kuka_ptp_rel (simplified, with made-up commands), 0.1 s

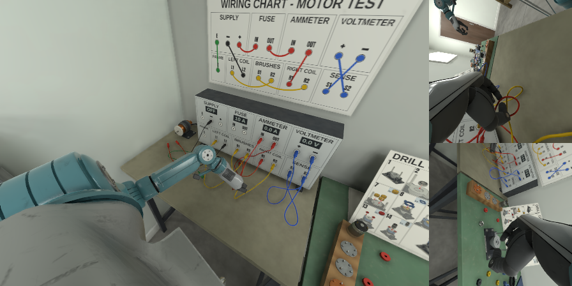R joints -8 30 25 129 52 -83 -51, 376 -371 163, 30 -26 -92, 66 75 0, 11, tips 18 28 106, 17 66 108, 6 43 74. L joints 6 34 -4 99 69 -64 -96, 454 281 57, 53 2 -85, -3 100 0, 1, tips 18 -35 106, 19 -58 108, 6 -44 74. Torso joints 407. Base. Head 46 40. Camera 98 61 633, 53 55 -65, 72 -70 0

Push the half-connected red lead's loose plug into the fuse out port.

R: GRIP(11.3)
L: PTP_REL {A1 -0.35, A2 0.29, A3 0.25, A4 0.99, A5 -0.03, A6 -0.24, A7 0.70}
L: GRIP(0.0)
L: SET_thumb({thumb_x 0.0, thumb_y -1.2, thumb_z 0.1})
L: SET_index({index_x 0.4, index_y 1.4, index_z -0.4})
